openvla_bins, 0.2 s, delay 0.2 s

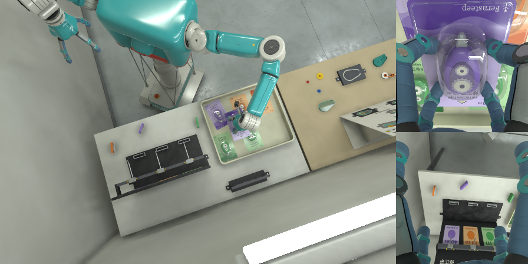R -409 -308 757, -1 15 99, 93 37 -5, 126, tips 0 -73 123, 72 0 123, 0 72 123, -72 0 123. L 200 -48 1117, -6 -2 100, 42 -91 0, 61, tips 0 37 123, 37 0 123, 0 -38 123, -38 0 123. Base. Camera 1201, 0 -15 -99

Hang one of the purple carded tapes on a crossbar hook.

128 128 128 128 128 128 255 128 128 128 128 128 128 128 128 128 128 128 128 84 129 125 123 130 126 94 128 128 128 128 128 128 128 128 128 128 128 128 128 128 128
